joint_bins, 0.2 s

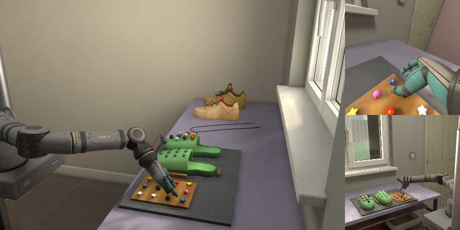R joints 32 88 81 76 -137 72 138, 699 24 64, 57 22 -79, 36 -93 0, 25, tips 13 13 105, 13 65 105, 5 36 63. Torso joints 544. Base. Camera 928 -790 617, -26 91 -33, 96 27 -1

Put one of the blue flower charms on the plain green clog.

126 129 128 124 128 127 130 78 128 128 128 128 128 128 128 128 128 128 128 128 128
